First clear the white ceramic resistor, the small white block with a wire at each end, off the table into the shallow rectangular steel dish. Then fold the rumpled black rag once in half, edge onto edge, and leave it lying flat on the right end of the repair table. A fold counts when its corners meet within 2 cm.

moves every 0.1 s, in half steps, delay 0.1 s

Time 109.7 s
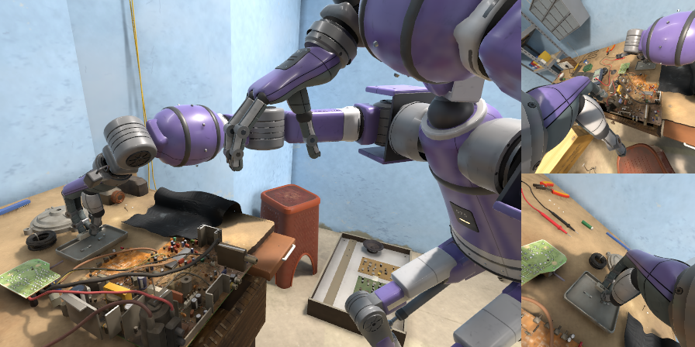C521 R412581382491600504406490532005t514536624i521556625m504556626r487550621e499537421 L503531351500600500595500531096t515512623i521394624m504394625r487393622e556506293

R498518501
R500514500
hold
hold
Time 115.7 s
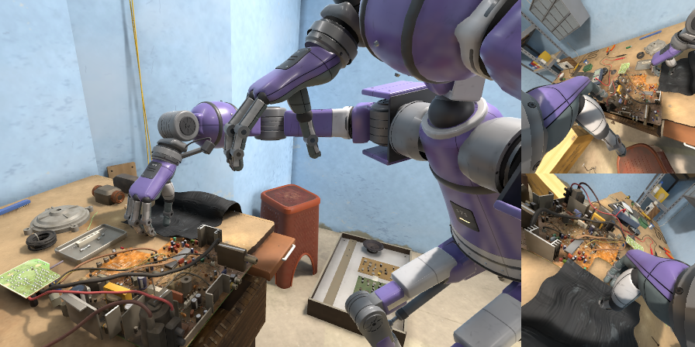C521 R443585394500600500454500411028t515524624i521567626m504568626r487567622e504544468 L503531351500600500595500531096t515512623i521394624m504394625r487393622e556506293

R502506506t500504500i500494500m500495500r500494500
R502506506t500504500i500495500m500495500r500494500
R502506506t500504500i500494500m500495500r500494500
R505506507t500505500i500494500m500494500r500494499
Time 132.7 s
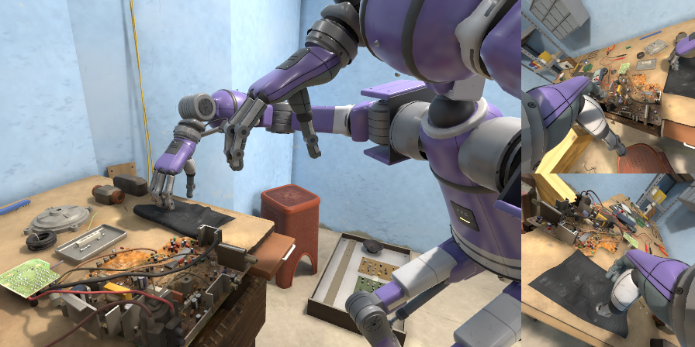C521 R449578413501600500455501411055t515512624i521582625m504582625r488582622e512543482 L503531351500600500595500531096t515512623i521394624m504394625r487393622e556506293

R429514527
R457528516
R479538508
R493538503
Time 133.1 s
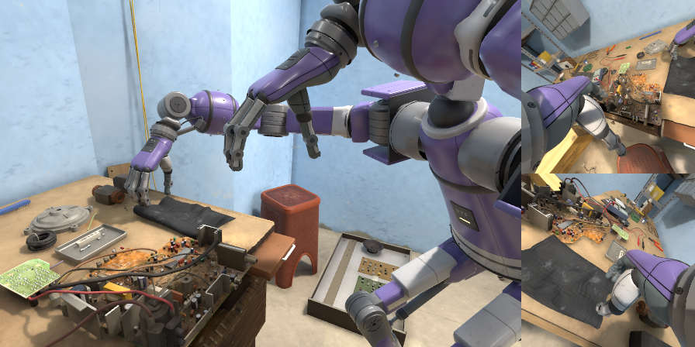C521 R434581418501600500455501410055t515512624i521582625m504582625r488582622e507544473 L503531351500600500595500531096t515512623i521394624m504394625r487393622e556506293

R500524500
R502508499
R500484500e501486504
R500464500
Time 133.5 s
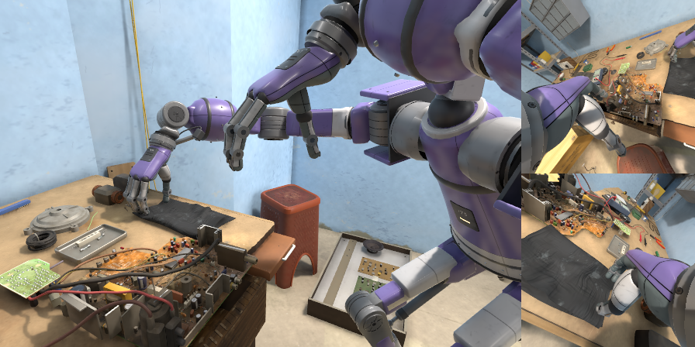C521 R434585419500600500455501411055t515512624i521582625m504582625r488582622e507545473 L503531351500600500595500531096t515512623i521394624m504394625r487393622e556506293

R506446498
R515438494
R533438490
R552442485
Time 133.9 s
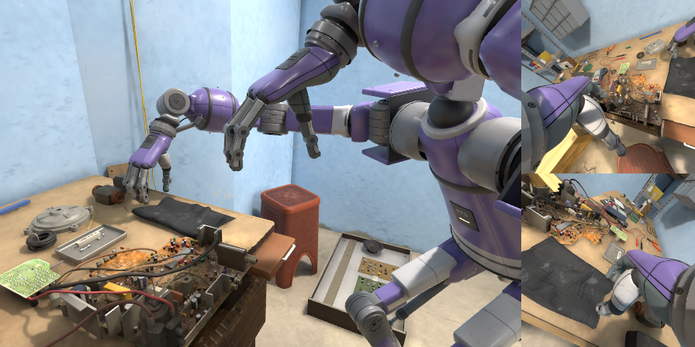C521 R435575418500600500455500411055t515512624i521582625m504582625r488582622e507541474 L503531351500600500595500531096t515512623i521394624m504394625r487393622e556506293

R569444479
R578450475
R582450474
R578452475e522478530
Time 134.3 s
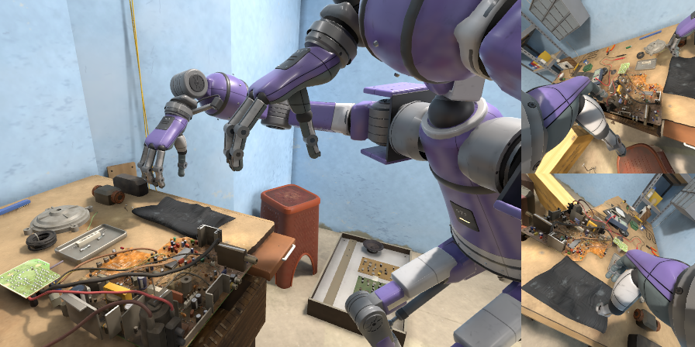C521 R448564414500600501455500411055t515512624i521582625m504582625r488582622e511538481 L503531351500600500595500531096t515512623i521394624m504394625r487393622e556506293

R565462480
R549472484
R524486491
hold
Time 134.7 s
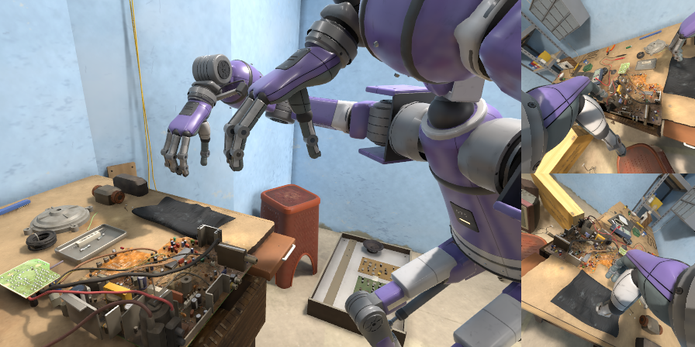C521 R462556410500600501455500411055t515512624i521582625m504582625r488582622e514535485 L503531351500600500595500531096t515512623i521394624m504394625r487393622e556506293

hold
R500500500
hold
hold
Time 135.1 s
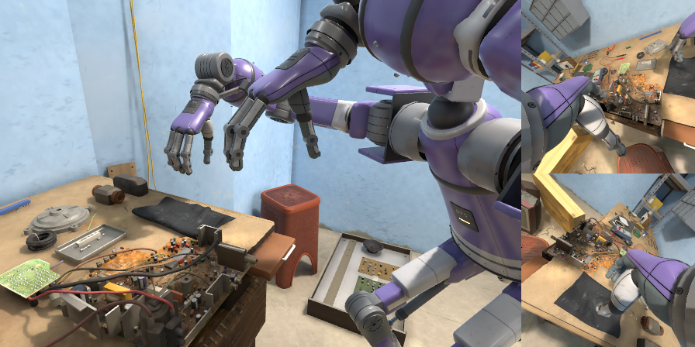C521 R463555410500600500455500411055t515512624i521582625m504582625r488582622e514534485 L503531351500600500595500531096t515512623i521394624m504394625r487393622e556506293

hold
hold
hold
hold
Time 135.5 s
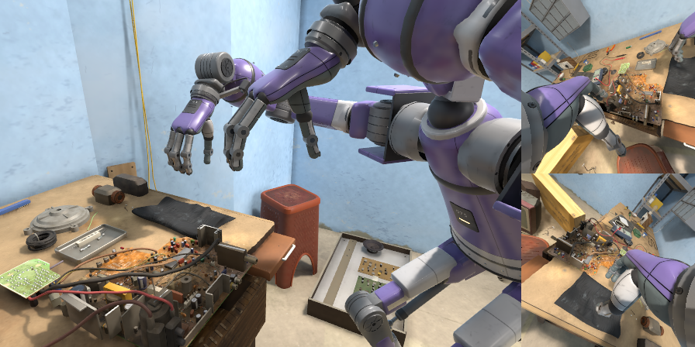C521 R463555410500600500455500411055t515512624i521582625m504582625r488582622e514534485 L503531351500600500595500531096t515512623i521394624m504394625r487393622e556506293

hold
hold
hold
hold
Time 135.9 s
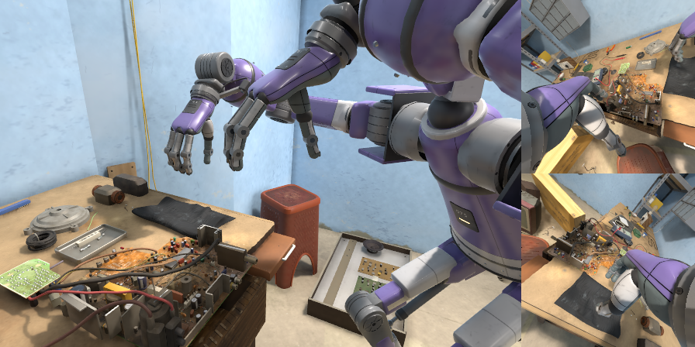C521 R463555410500600500455500411055t515512624i521582625m504582625r488582622e514534485 L503531351500600500595500531096t515512623i521394624m504394625r487393622e556506293

done
